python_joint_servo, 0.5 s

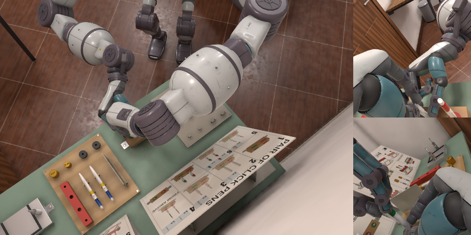R joints 79 27 -51 110 -9 -60 138, 879 24 874, 66 71 -25, 73 -68 0, 0, tips 22 44 153, 24 69 155, 9 55 79. L joints 132 23 -87 58 126 -82 -70, 888 39 943, 2 0 -100, 25 97 0, 0, tips 21 -51 152, 34 -71 154, 8 -62 153. Torso joints 269. Base. Camera 1156 226 1838, -34 -5 -94, -17 99 0
right.servo_j([1.376, 0.479, -0.891, 1.917, -0.155, -1.048, 2.400])
right.gripper.move(0.000)
right.move_thumb(0.022, 0.044, 0.153)
right.move_index(0.024, 0.069, 0.155)
right.move_middle(0.009, 0.055, 0.079)
left.servo_j([2.297, 0.404, -1.525, 1.009, 2.193, -1.439, -1.229])
left.gripper.move(0.000)
left.move_thumb(0.021, -0.051, 0.152)
left.move_index(0.034, -0.071, 0.154)
left.move_middle(0.008, -0.062, 0.153)
torso.move(0.269)
base.move(0.000, 0.000, 0.000)

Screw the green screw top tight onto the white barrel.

right.servo_j([1.378, 0.476, -0.894, 1.914, -0.155, -1.049, 2.398])
right.move_thumb(0.023, 0.051, 0.151)
right.move_index(0.025, 0.062, 0.153)
left.servo_j([2.296, 0.107, -1.522, 0.512, 2.156, -1.978, -1.962])
left.move_thumb(0.022, -0.057, 0.150)
left.move_index(0.033, -0.068, 0.153)
left.move_middle(0.008, -0.060, 0.152)
